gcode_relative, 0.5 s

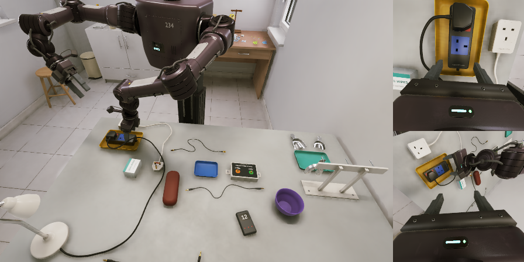R 404 -263 311, -1 63 -78, 0 78 63, 75. L 352 -127 65, 7 -21 -98, -95 -32 0, 76. Base. Camera 820 463 745, -65 -30 -70, -43 90 1

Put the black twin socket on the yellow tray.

T1 G91 G1 X-0.4 Y0.2 Z-0.1
T2 G91 G1 X-2.6 Y6.6 Z98.0
